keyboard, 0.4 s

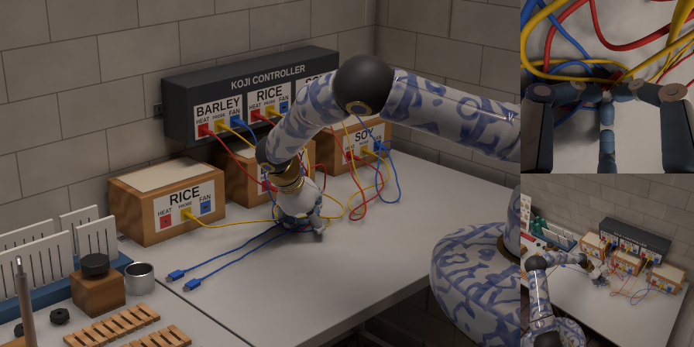R 104 735 1491, 33 82 46, 94 -29 -17, 13, tips 0 -14 132, 13 7 132, -13 7 132. Base. Camera 1548, -1 38 92, 100 1 0

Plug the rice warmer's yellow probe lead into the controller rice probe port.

> f4 thumb 0 1 0
